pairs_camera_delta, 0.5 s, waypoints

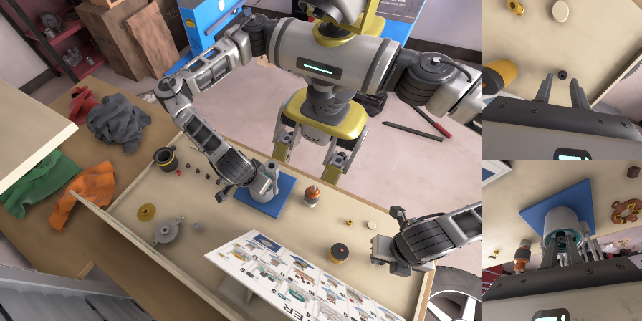R 57 66 717, 34 26 90, -76 -50 43, 17. L 369 261 626, 11 54 83, 95 20 -25, 33. Base. Camera 1586, -11 -54 -83

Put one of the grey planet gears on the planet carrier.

R: position x=+0 y=-1 z=+1 rotation rx=+0.4 ry=+0.1 rz=-0.1 grip=-10 | L: position x=+1 y=+6 z=+8 rotation rx=-0.1 ry=+0.0 rz=+0.1
